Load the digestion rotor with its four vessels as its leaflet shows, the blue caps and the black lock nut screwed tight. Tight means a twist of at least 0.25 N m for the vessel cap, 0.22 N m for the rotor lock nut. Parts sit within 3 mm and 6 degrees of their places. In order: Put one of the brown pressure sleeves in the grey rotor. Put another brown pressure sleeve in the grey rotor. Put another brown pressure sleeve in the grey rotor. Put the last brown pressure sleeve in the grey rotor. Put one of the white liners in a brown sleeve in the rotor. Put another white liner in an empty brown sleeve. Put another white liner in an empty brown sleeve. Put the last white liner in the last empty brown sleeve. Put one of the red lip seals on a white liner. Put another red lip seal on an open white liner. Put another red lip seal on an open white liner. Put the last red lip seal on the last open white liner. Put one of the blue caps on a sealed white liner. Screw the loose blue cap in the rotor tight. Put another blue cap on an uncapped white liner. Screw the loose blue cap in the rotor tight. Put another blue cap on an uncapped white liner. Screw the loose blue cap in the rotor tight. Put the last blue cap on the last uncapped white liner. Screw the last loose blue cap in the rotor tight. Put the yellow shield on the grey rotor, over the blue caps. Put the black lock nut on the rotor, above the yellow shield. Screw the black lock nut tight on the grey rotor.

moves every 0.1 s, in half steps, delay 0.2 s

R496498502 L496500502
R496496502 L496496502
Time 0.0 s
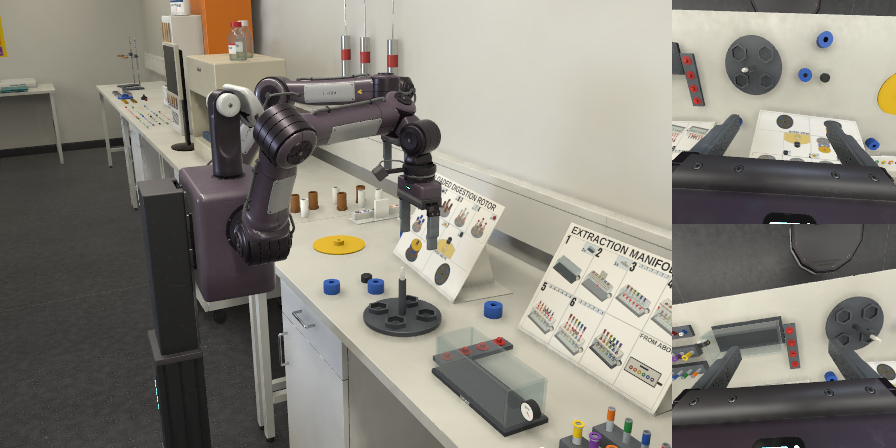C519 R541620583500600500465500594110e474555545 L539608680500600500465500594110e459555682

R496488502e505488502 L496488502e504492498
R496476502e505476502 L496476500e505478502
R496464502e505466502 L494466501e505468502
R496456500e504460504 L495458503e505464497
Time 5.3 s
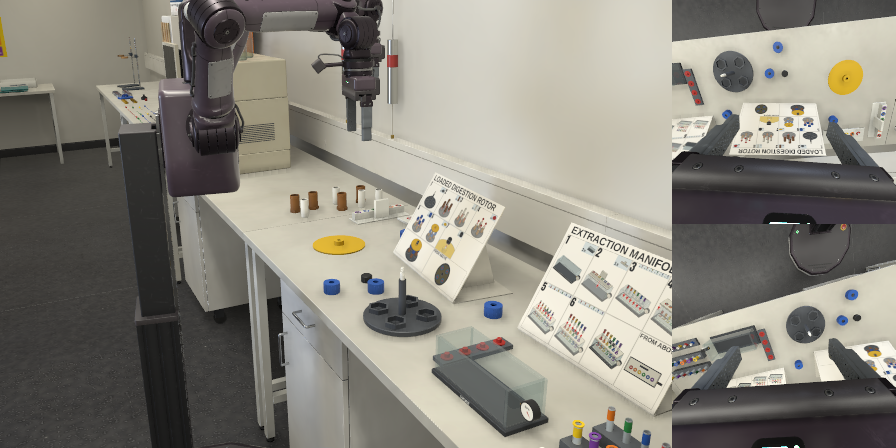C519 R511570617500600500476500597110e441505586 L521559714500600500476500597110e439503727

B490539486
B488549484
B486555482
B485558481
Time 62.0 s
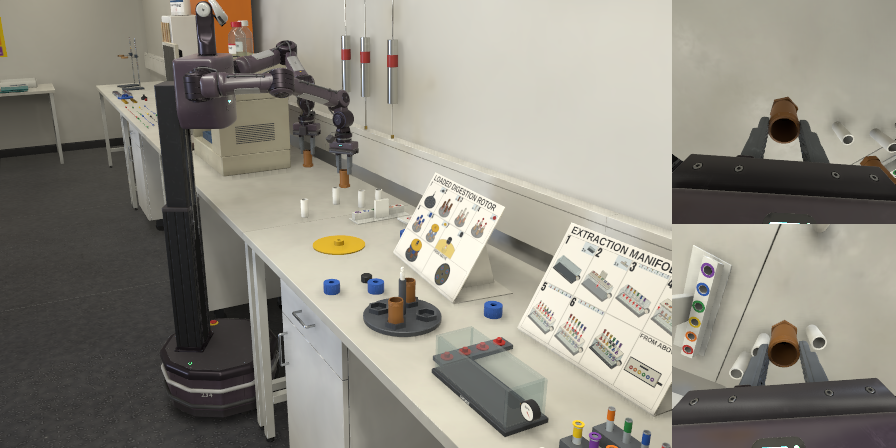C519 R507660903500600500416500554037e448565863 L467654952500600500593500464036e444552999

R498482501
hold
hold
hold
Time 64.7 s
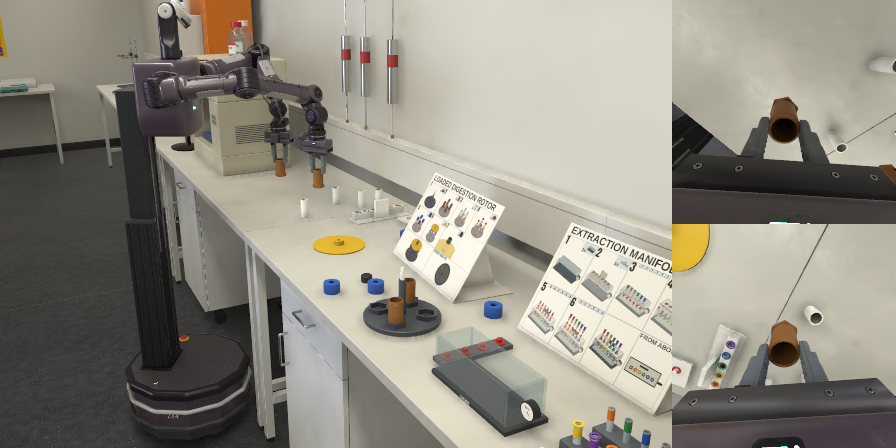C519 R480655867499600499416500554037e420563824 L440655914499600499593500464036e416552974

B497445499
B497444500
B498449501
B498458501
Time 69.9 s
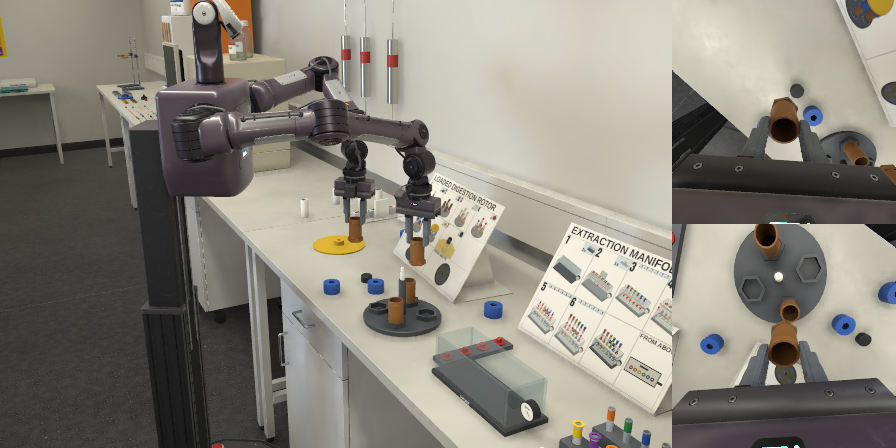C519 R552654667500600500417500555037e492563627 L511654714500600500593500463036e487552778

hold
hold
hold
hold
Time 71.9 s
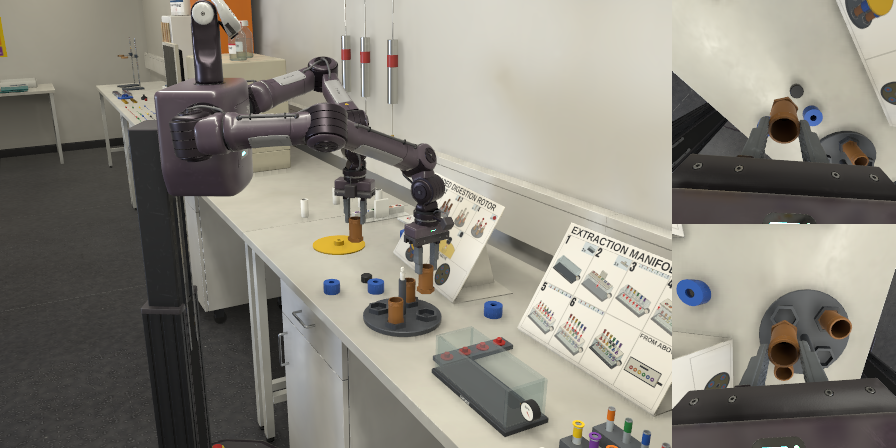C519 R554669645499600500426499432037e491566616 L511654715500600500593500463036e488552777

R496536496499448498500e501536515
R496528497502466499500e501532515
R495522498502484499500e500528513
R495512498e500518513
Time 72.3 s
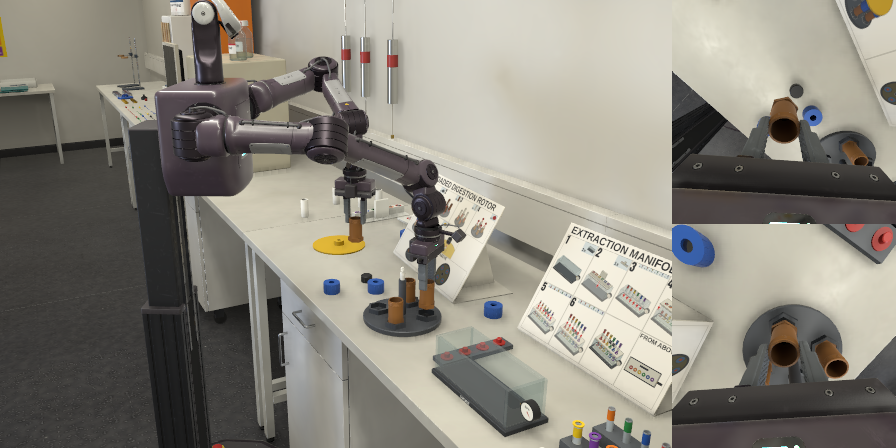C519 R554676644500600500451500413037e491573617 L511654715500600500593500463036e488552777

Re501512511
R496498497500500500500
hold
hold
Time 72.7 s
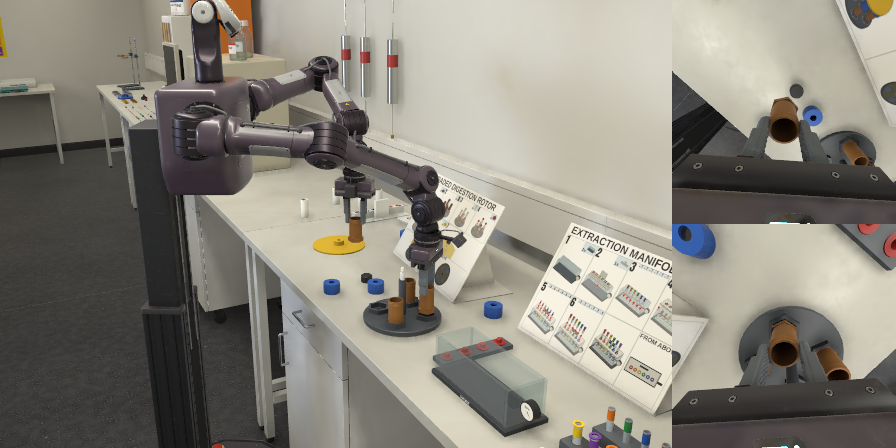C519 R554678644500600500454500411037e491575618 L511654715500600500593500463036e488552777

hold
R495498498
R495500498500498500500
R495502498
R495504498
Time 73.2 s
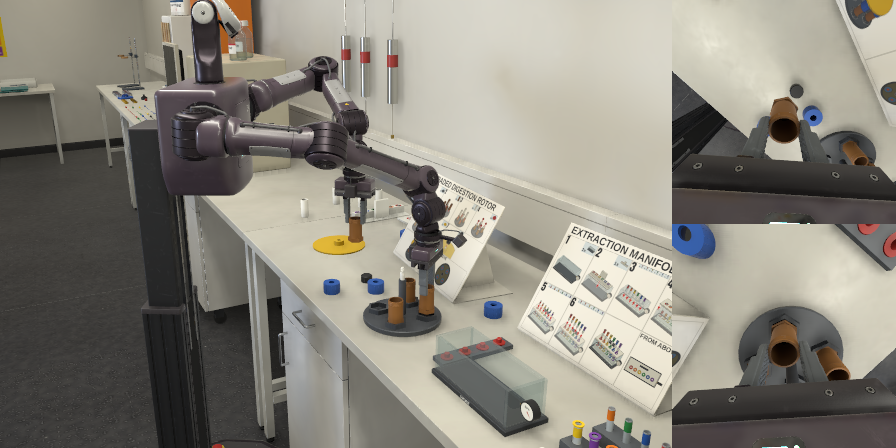C519 R554678644500600500454500411037e491575618 L511654715500600500593500463036e488552777

R495506498
R495508498
R495508498
R496508497
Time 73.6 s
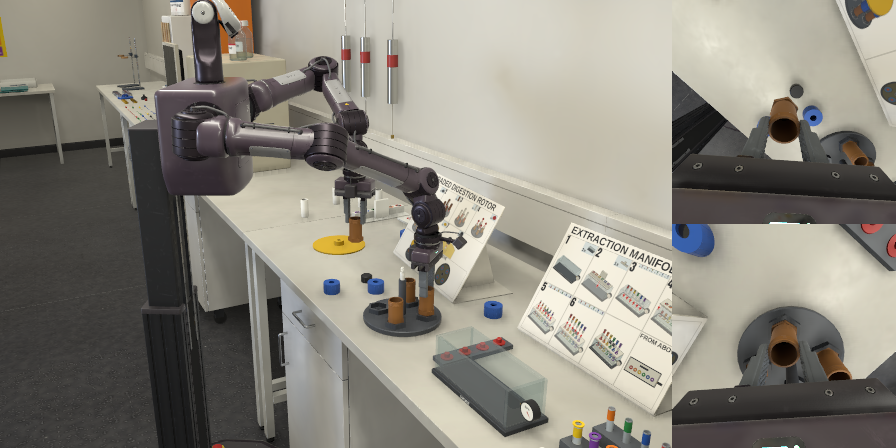C519 R554680644500600500454500411037e491576619 L511654715500600500593500463036e488552777

R496508497
R495508498500500500516
hold
hold
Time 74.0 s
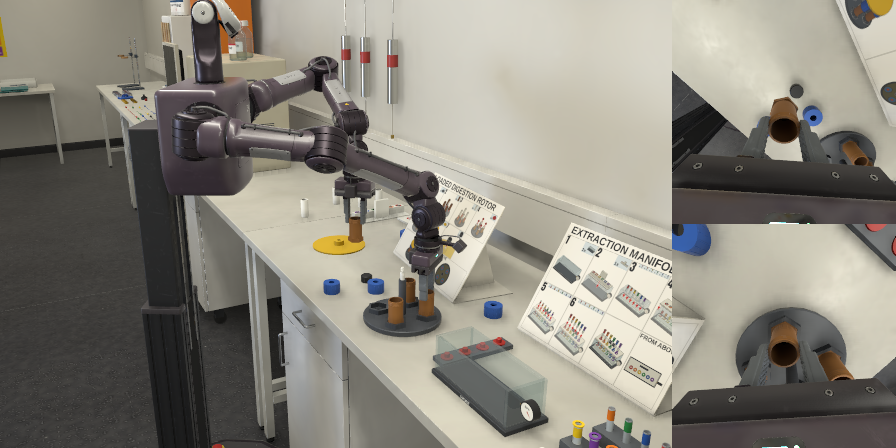C519 R554682644500600500454500411037e491578620 L511654715500600500593500463036e488552777

hold
hold
hold
hold
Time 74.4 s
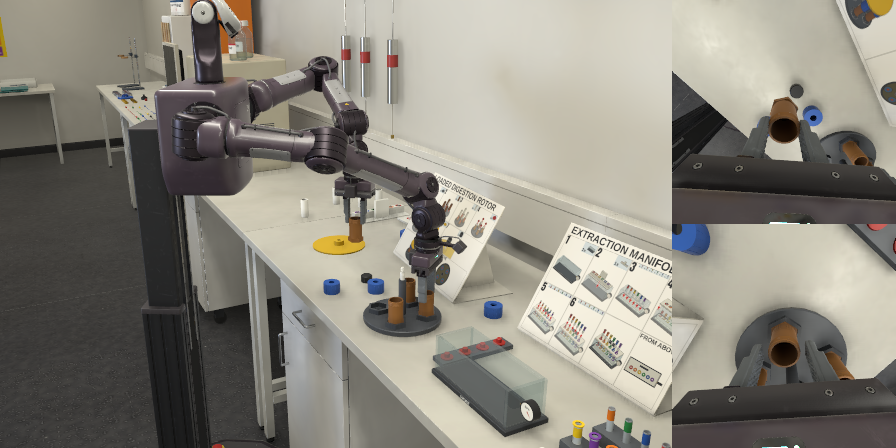C519 R554682644500600500454500411053e491578620 L511654715500600500593500463036e488552777

hold
R495480498 L501504479500514500500
R495460494 L506510459500530500500
R486450469 L510514439500544500500
R475452441 L513518424500554500500
R468466418 L515522414501562497500
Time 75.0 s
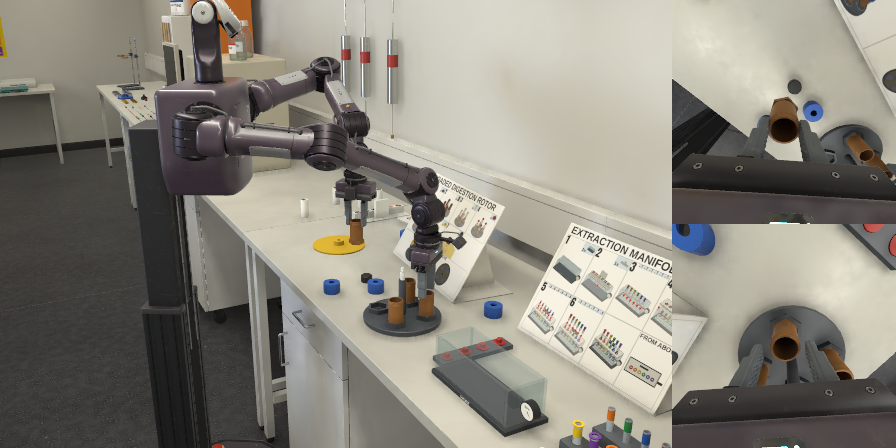C519 R554677644500600500454500411053e491572614 L512656710499600500586500450036e492552770

R463482404 L517524409499568498500e534506402
R460488399 L517524409500568500500e526502402
R460488399 L518524410499570498500
R459490402 L516524411499570498500
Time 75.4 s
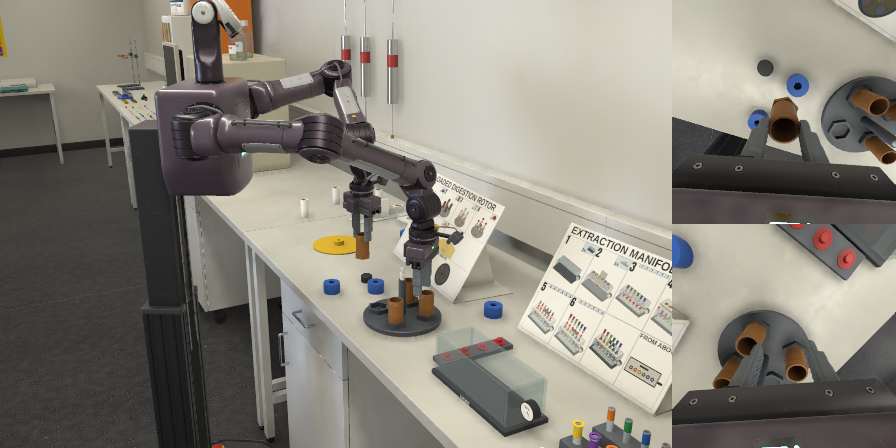C519 R548671626500600500454500411053e486566594 L516661691499600500553501415036e500553749

R461490405 L518524412499570498500
R465490412 L518524412500568500500
R469490421e464504451 L516526416500566500500
R474494439e474510466 L513532428497562499500
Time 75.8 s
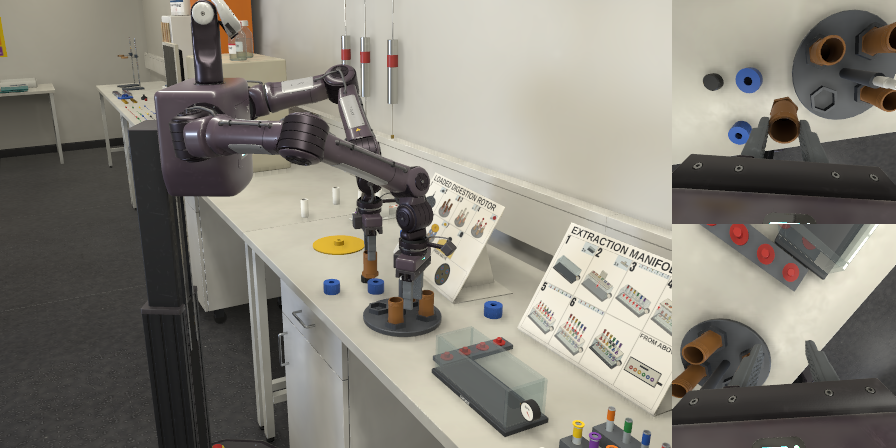C519 R540669604500600500454500411053e477563579 L521667671500600501502501400036e501557727

R482494460 L511536447497552499500e491538437
R490496485 L508532471499530498500e496548466
R496498500 L501530493e499546485
L499516503e502530495
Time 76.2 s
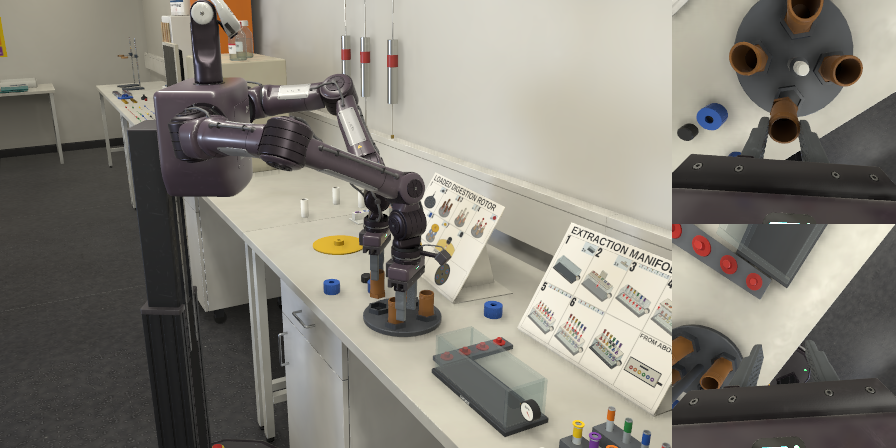C519 R535668591500600500454500411053e472563572 L524675656500600500461500408036e499564714

L499502503e499510494
Le499506494
hold
hold
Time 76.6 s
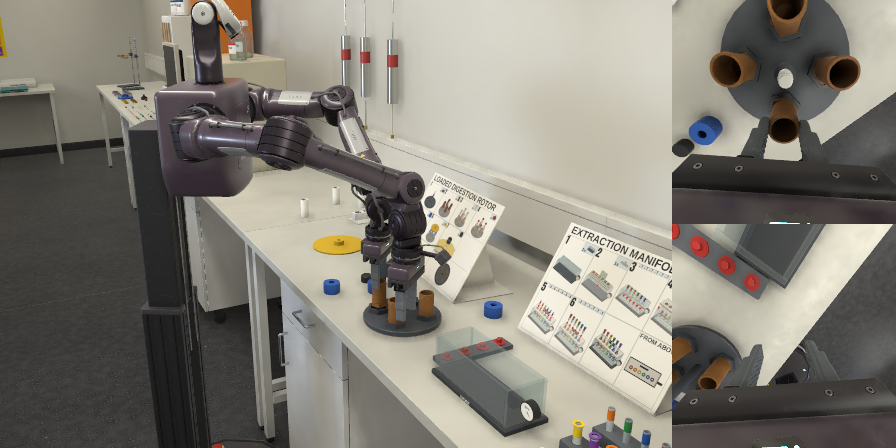C519 R535668592500600500454500411053e472563572 L524678655500600500459500409036e499567714

hold
hold
R498498505 L498498505
R499498507 L497498508
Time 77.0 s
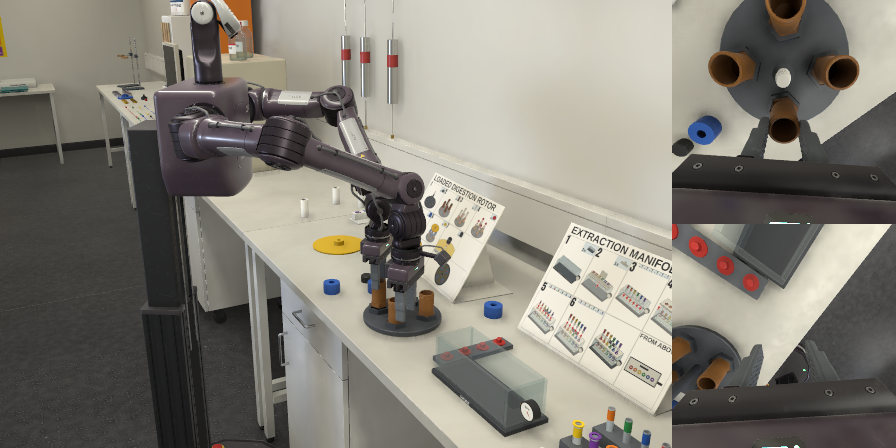C519 R535668591500600500454500411053e472563572 L524678655500600500459501409036e499567714

hold
R497496504
hold
hold
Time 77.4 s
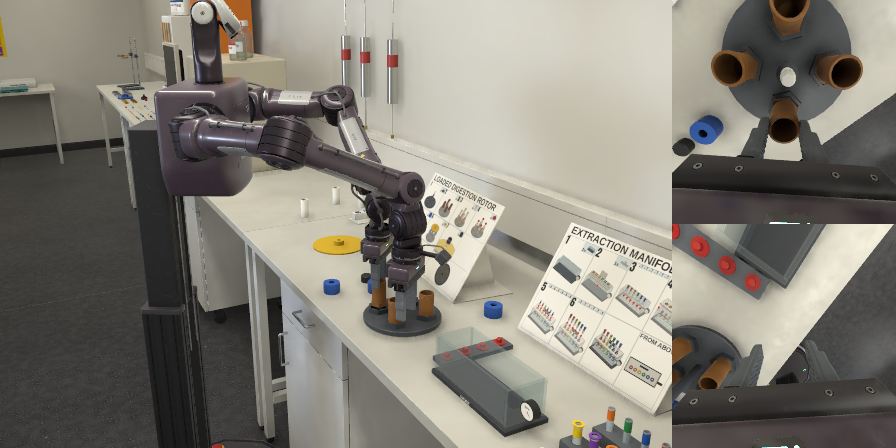C519 R536668592500600500454500411053e472563573 L524678656500600500460500409036e500567714

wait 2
R497498504 L496500502500498500500
L496502502
L496504502
L497506504e502522499
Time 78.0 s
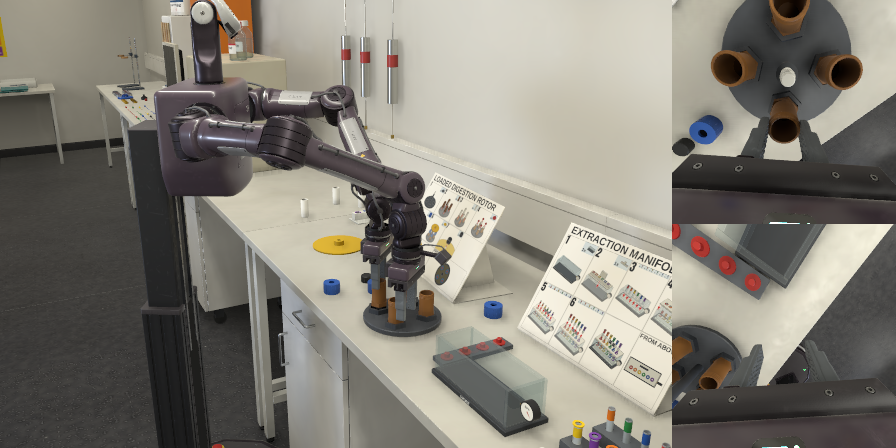C519 R536668592500600500454500411053e472563573 L524678656500600500460501408036e500568714

L497508504e501528502
L497510504e498518496
L496510502
L496510502
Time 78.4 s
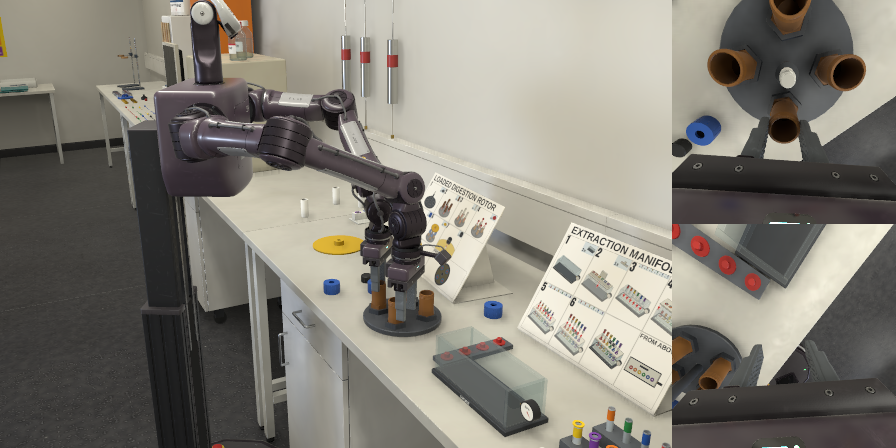C519 R536668592500600500454500411053e472563573 L524680656500600500460500408036e500571715

L498508501500500500516
L499504503
hold
L497498504
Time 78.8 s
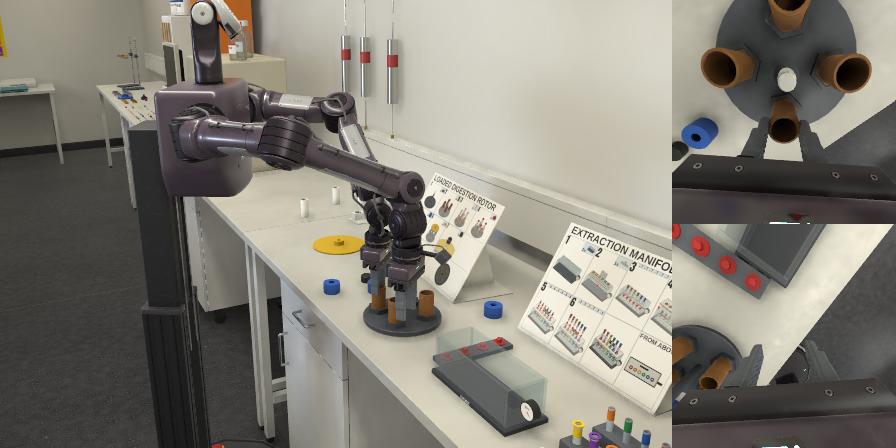C519 R536668592500600500454500411053e472563573 L524683655500600501460501408036e499572714

hold
hold
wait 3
L497478504
L497458508
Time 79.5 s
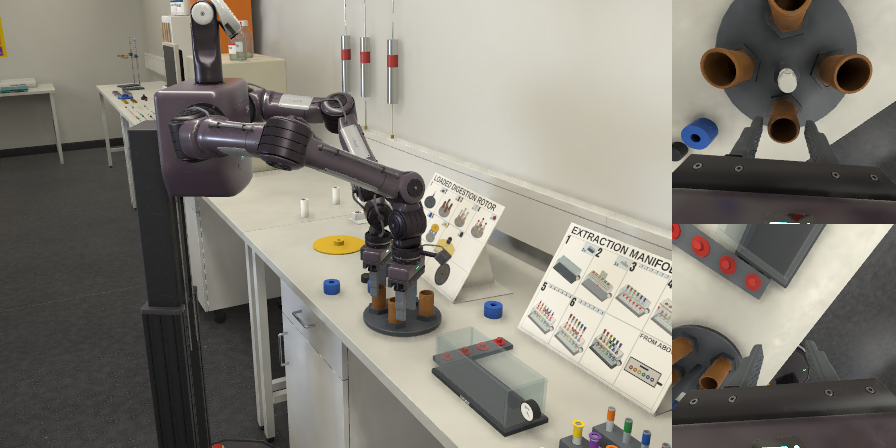C519 R536668592500600500454500411053e472563573 L524682656500600500460500408052e499572714

L491458540500496500500
L483468573500490500500
L481482599500488500500
L479492609500488500500
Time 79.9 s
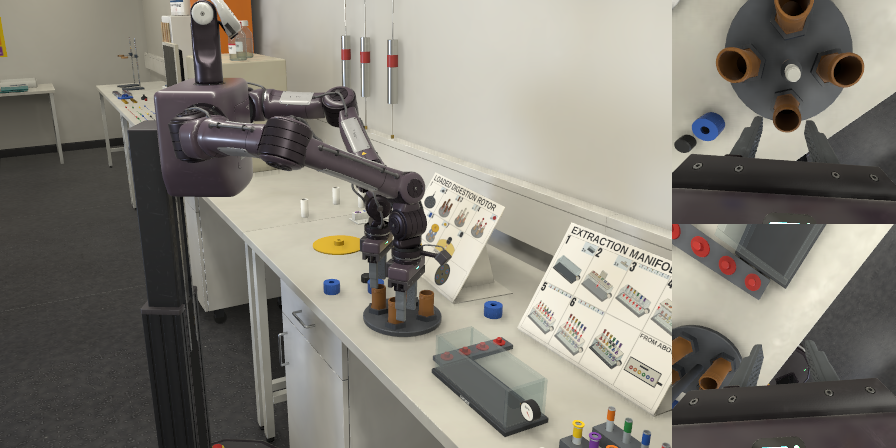C519 R536668592500600500454500411053e472563573 L523675661500600501462501407052e502566724

L478496612500488500500
L479498609500488500500e491486589
L479502609501488502500e485486586
L479504609501488502500
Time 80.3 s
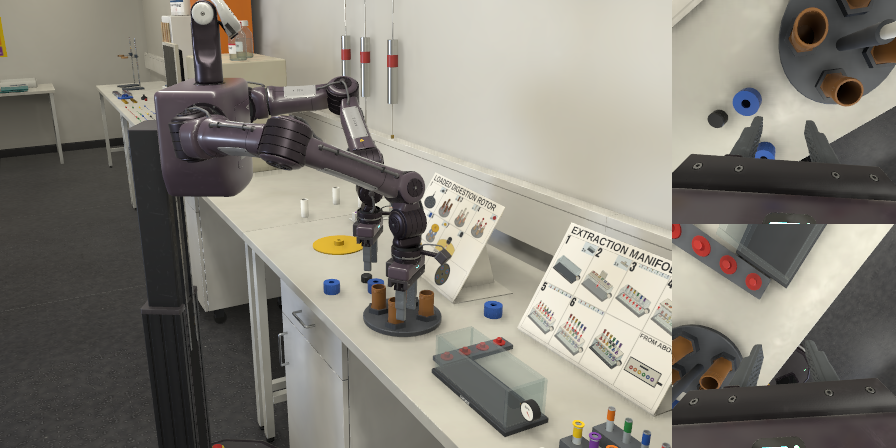C519 R536668592500600500454500411053e472563573 L519674684501600500471500404052e502562747

L477504610500488500500e470506596
L480504611500488500500e458524608
L479504614500488500500e446532610
L479504614500488500500e440522595
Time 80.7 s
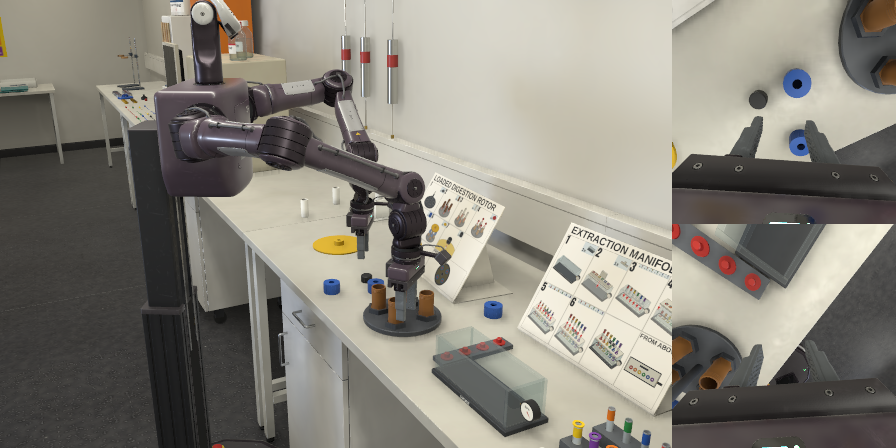C519 R536668592500600500454500411053e472563573 L515674708500600500480500402052e494563769

L477504610501488502500e434520587
L478502607500488500500
L476504608500488500500e422514573
Re504506504 L476504608500488500500e418516564
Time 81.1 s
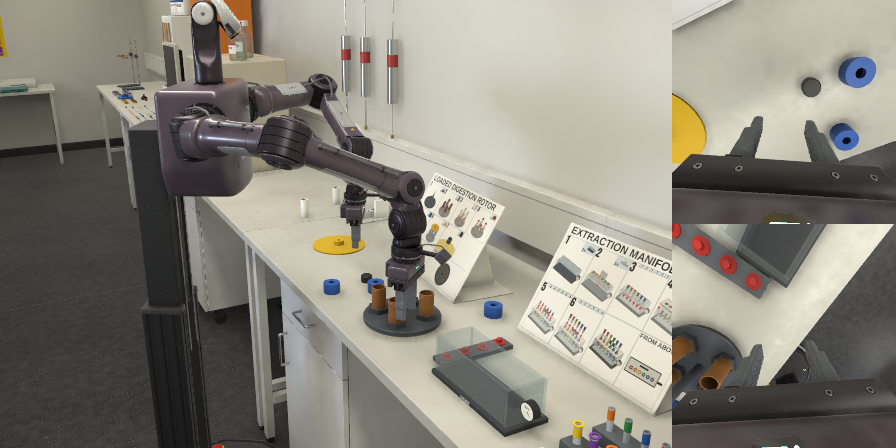C519 R536667592500600500454500411053e472563573 L511675733500600500490500401052e478567791

L479502609500488500500
L479502609502488499500
L478502607502488499500
L477502606500488500500
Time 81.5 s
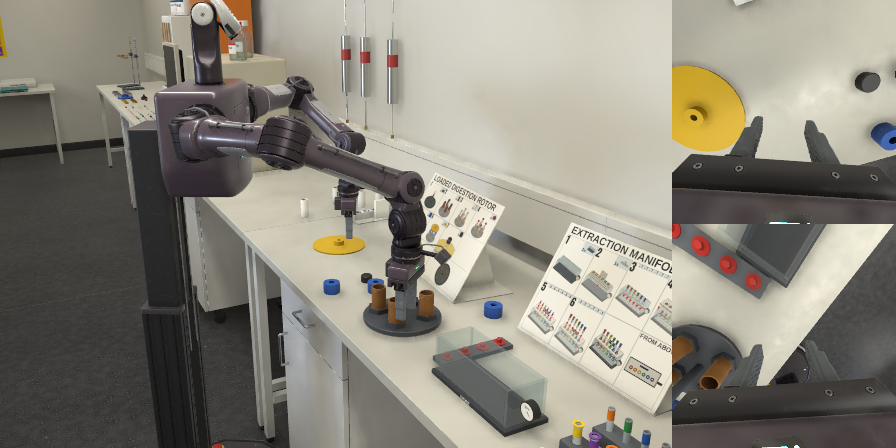C519 R536668592500600500454500411053e472563573 L506676757500600500499500400052e458570804

L475502607501488502500
L474502607501488502500
L473500606502488499500
L470500605502488499500
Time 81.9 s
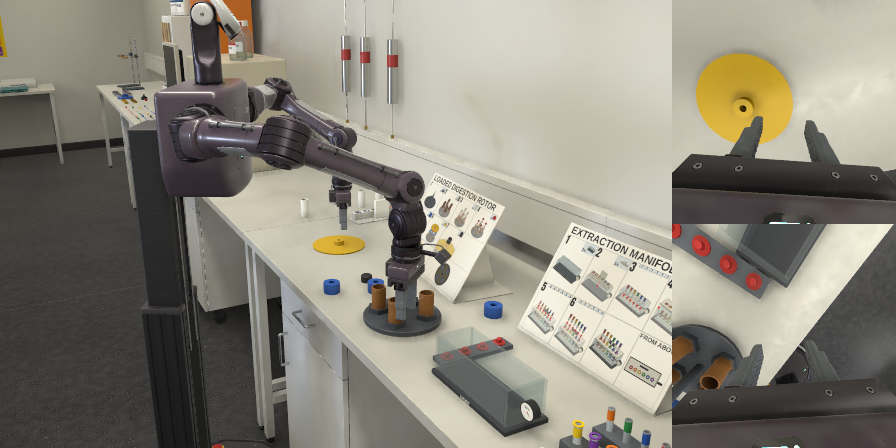C519 R536668592500600500454500411053e472564573 L501677781500600500508500400052e441571809

L468498606500488500500
L465496605500488500500
L464496601502488499500
L462496602502488499500
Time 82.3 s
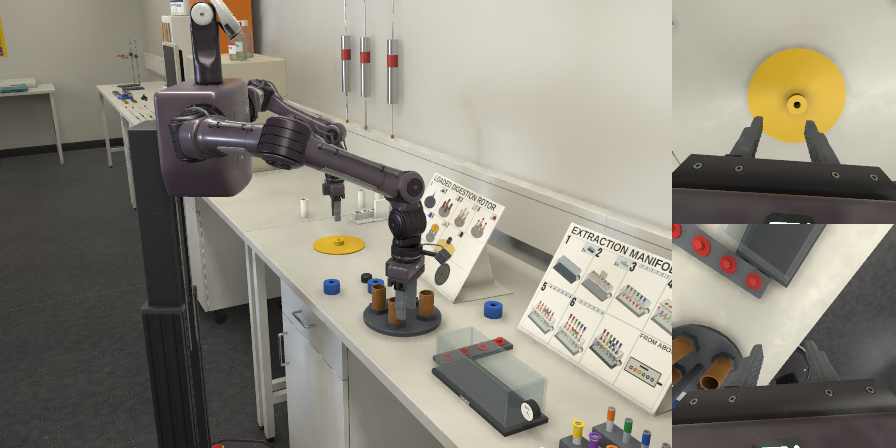C519 R536668592500600500454500411053e472564573 L495677804500600500517500401052e429572811

L462494602500488500500e480506496
L459492601500488500500
L458492599502488499500
L454494599503488501500
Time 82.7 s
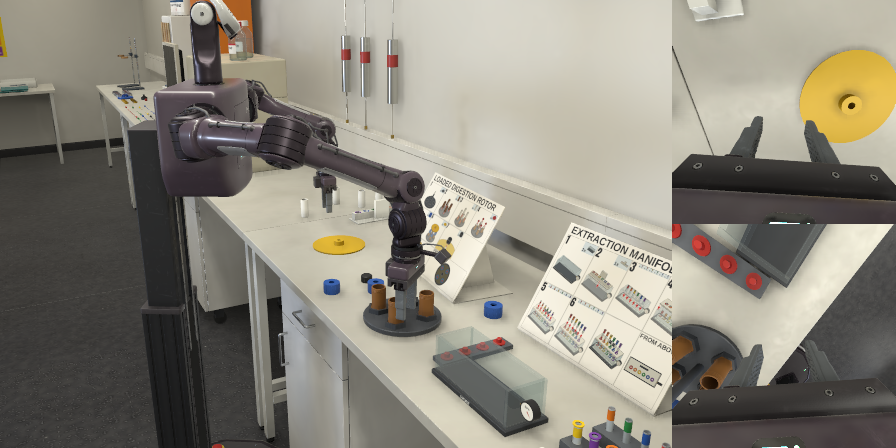C519 R536667592500600500454500411053e472563573 L487676827500600500526500403052e423573810

L456492599501488502500
L456492599500488500500
L456496599502488499500
L453498598502488499500
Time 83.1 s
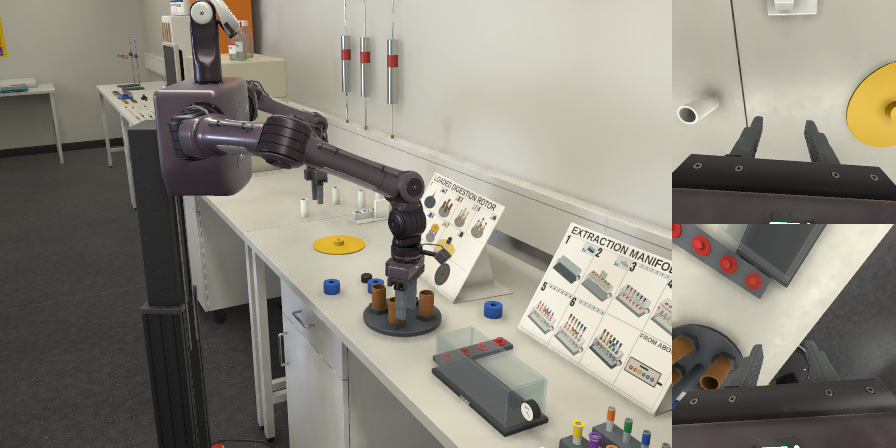C519 R536668593500600500454500411053e472563573 L478675850499600500535500406052e425571810

L458502590502492499500
L464508579503496501500
L474514556
L484518530e536526491
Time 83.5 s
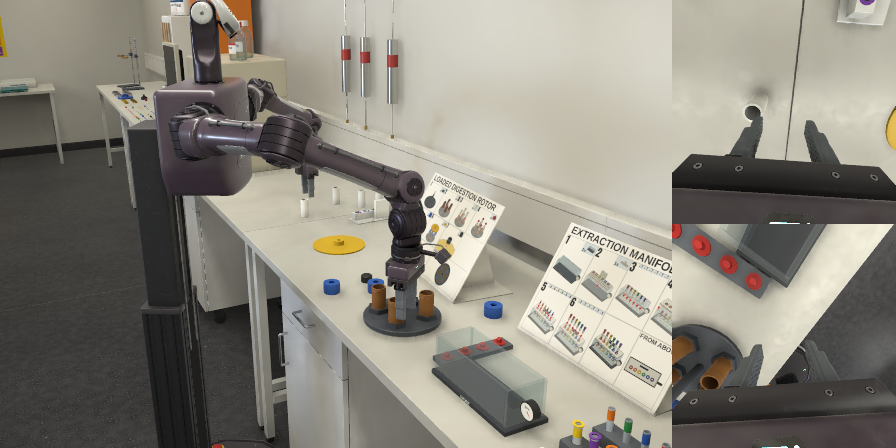C519 R536668593500600500454500411053e472563573 L468676871500600500541500409052e438572810

L491512509e515522495
Le506512499
L495498498
hold
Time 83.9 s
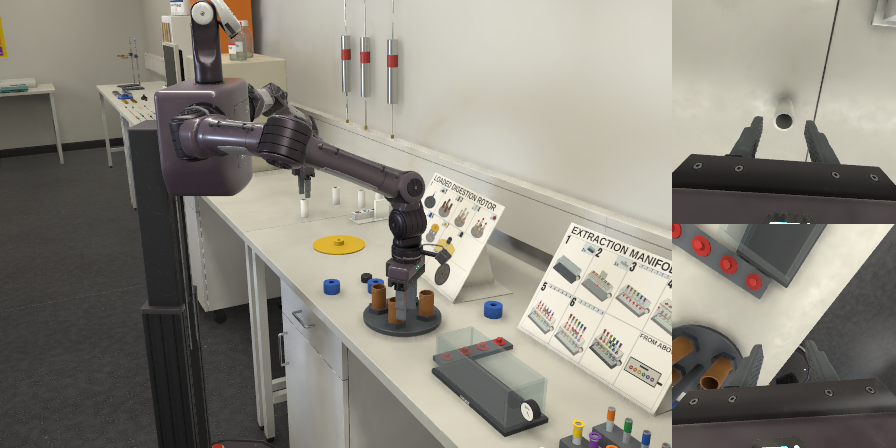C519 R536668592500600500454500411053e472563573 L466679877499600500541500409052e442576809

L496500497500500500500
L498510496
L496522497
L496526497
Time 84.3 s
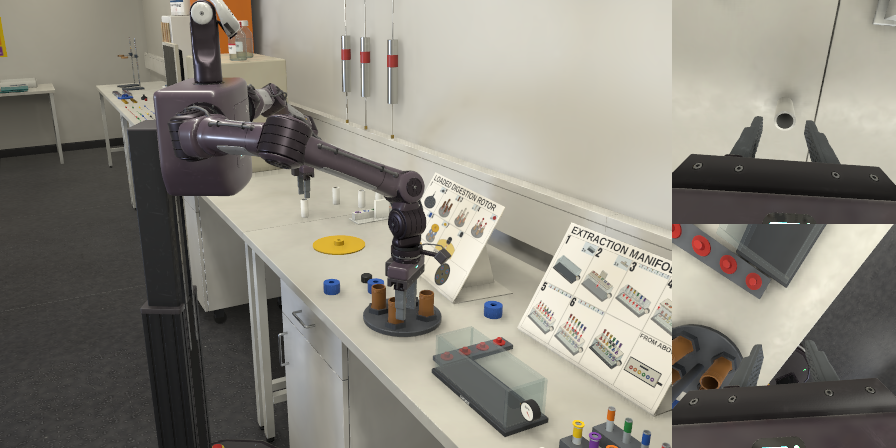C519 R536668592500600500454500411053e472563573 L466680877499600500542500409052e442576809

L498520496
L498510496
hold
hold
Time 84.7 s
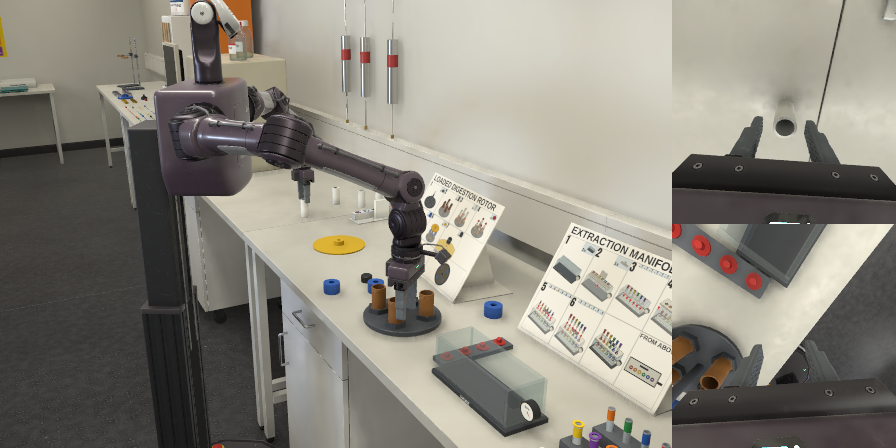C519 R536668593500600500454500411053e472563573 L466685877499600500542500409052e444579808

L498496496499500498460
L496498497500500500460
L496498497500500500460
hold
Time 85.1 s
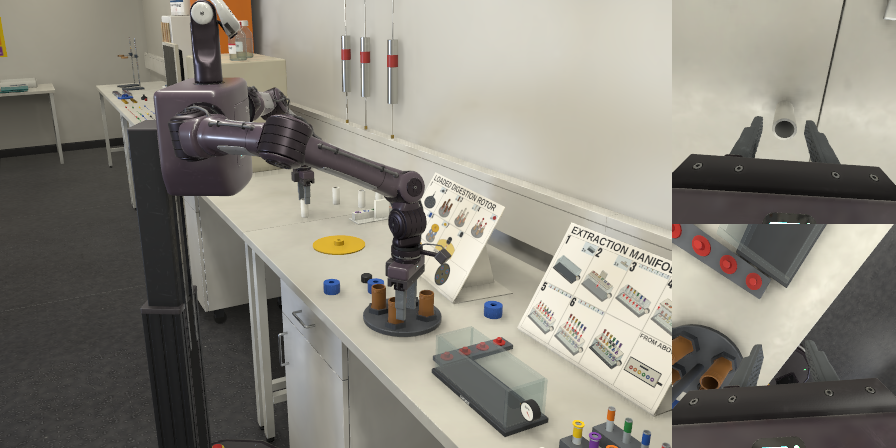C519 R536668592500600500454500411053e472563573 L466685877500600500542500409052e444579808

L497496499502500499460
L497498499502500499471
L498494496
L503480487
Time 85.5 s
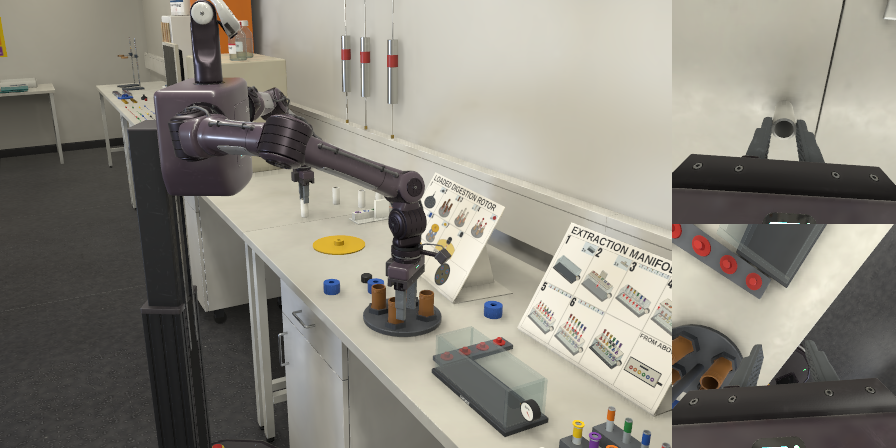C519 R536668592500600500454500411053e472563573 L466685877500600501541500409028e443579808

L506464477
L515458450
L526460422498500501500
L532464408
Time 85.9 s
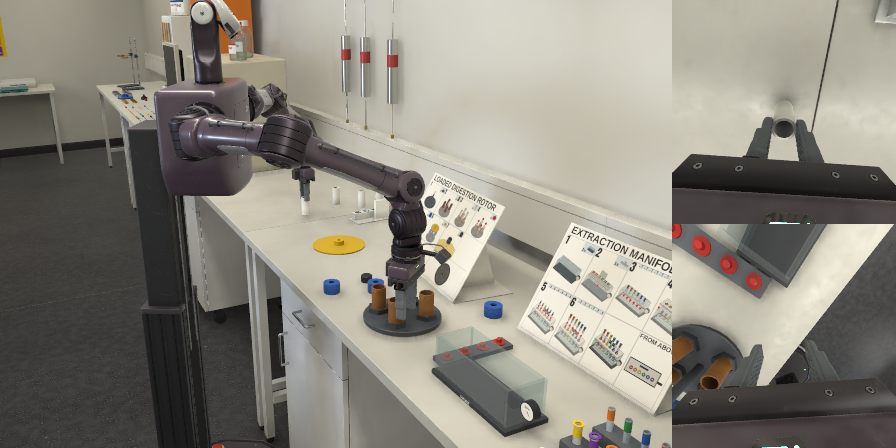C519 R536668593500600500454500411053e472563573 L468680872500600501542501409028e437572810

L535466401
L539472400
L539476400e470498502
L539478400
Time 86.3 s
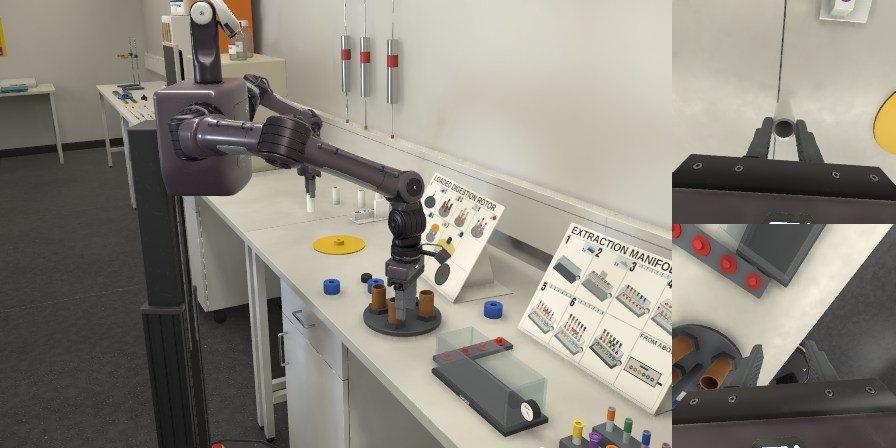C519 R535668592500600500454500411053e472563573 L475673854500600501541501409028e424566810

L539478400
L536480399
L536482399
L535484397
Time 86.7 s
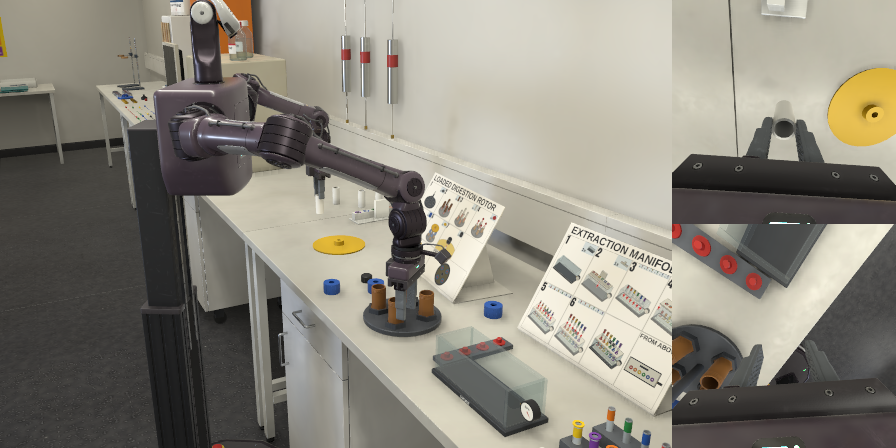C519 R536668593500600500454500411053e472563573 L484669832500600500542501409028e421566810

L535484397
L535484397
L533486396
L531488397
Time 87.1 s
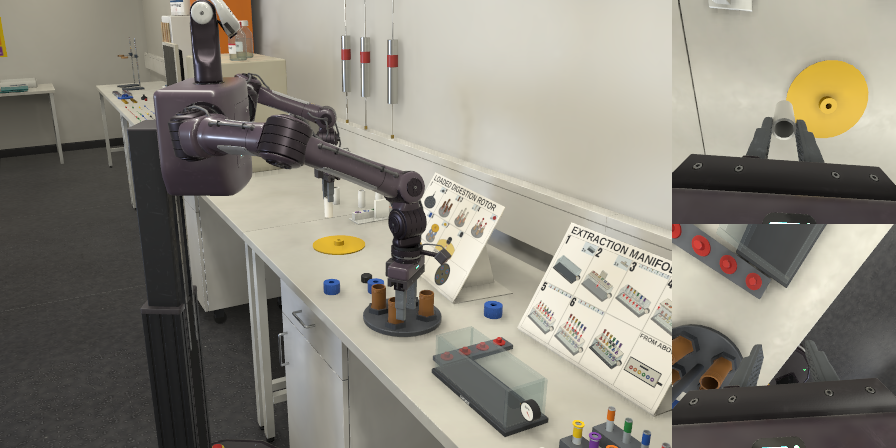C519 R536668592500600500454500411053e472563573 L492665810500600500542500409028e425567811

L531488397
L530488395
L530490395
L530492395
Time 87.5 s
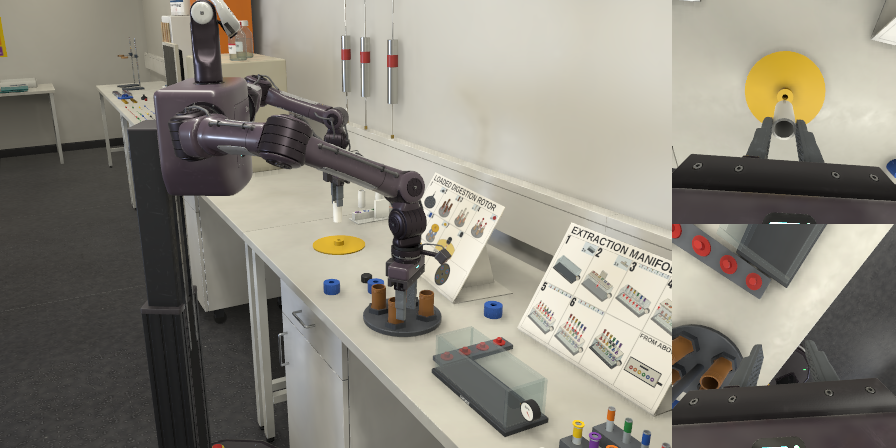C519 R536668592500600500454500411053e472563573 L500663787500600500542500409028e436569810

L528492396
L528492396e589510473
L530492395
L533492396
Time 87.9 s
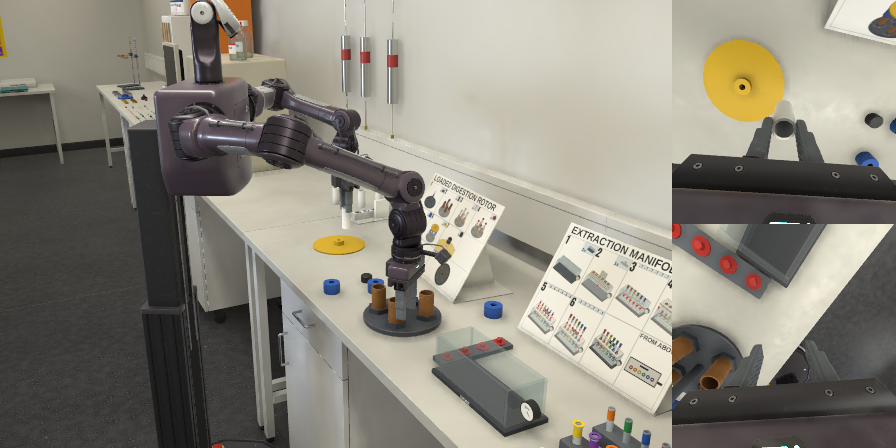C519 R536668592500600500454500411053e472563573 L508662762499600500542500409028e453572806

L532494394e596498447
L532492394e596478438
Re505500506 L534490398e593464426
L535492400e587460416
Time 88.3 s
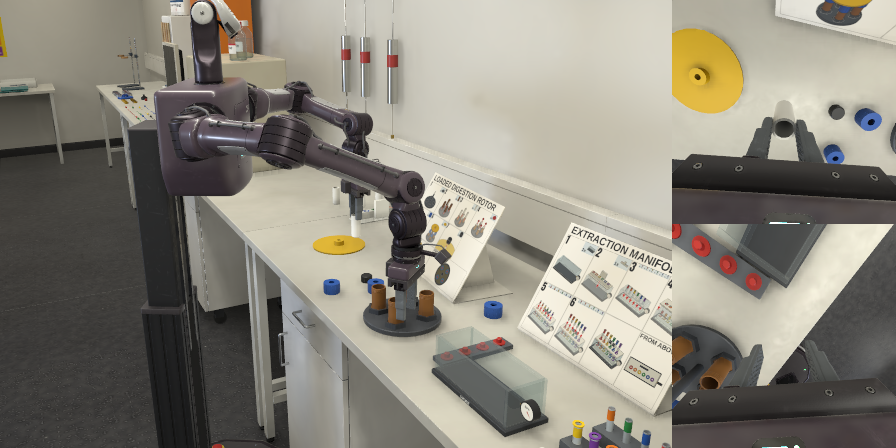C519 R536668592500600500454500411053e472563573 L514661742499600500542500409028e473571795

L535492400e579462408
L536492399e569472407
L537492401e559488408
L537494401e552488398
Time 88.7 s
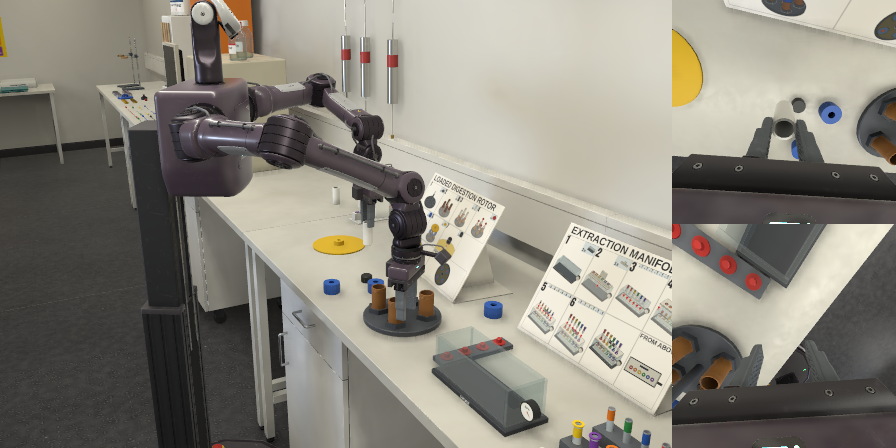C519 R536668592500600500454500411053e472563573 L523659719499600500542501409028e490563776

L538494402e543484391
L540490401
L538492402
L538498402
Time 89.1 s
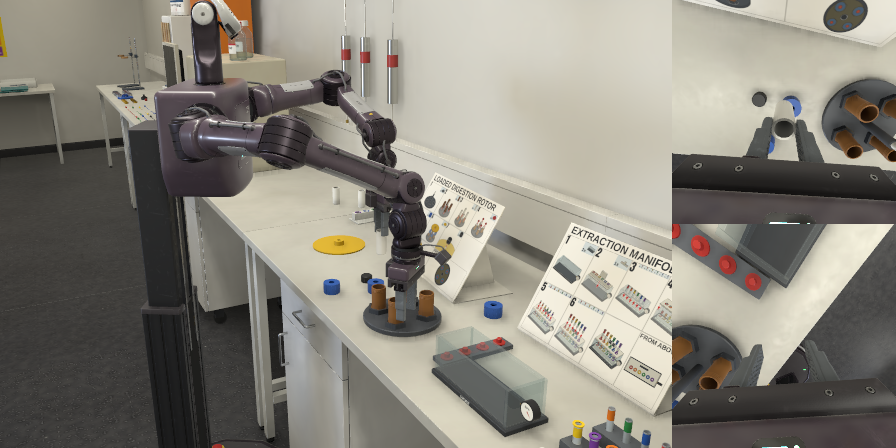C519 R536668592500600500454500411053e472563573 L532658697499600501542501409028e500560754

L539502404
L535506413
L529510425
L520516450
